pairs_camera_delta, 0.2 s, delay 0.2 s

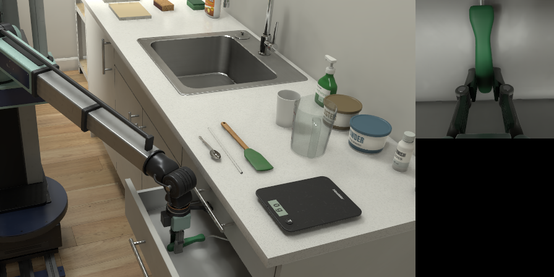R -92 312 1591, -7 85 52, 39 50 -77, 21. Camera 1108, 7 -85 -51

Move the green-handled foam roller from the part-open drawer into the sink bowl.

position x=-5 y=-17 z=-14 rotation rx=+0.8 ry=+8.8 rz=+2.4 grip=-21
